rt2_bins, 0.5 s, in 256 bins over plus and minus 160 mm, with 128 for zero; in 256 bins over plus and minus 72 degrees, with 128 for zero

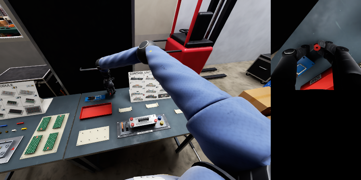R 925 89 32, 1 0 -100, -75 -66 0, 11, tips 0 -17 176, 15 16 178, -15 17 178. Base. Head -12 43. Camera 141 -18 779, 71 -15 -69, -20 -98 0

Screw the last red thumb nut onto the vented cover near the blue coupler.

0 60 68 155 128 128 175 255 128 128 128 128 128 128 128 128 128 128 128 128 128 128
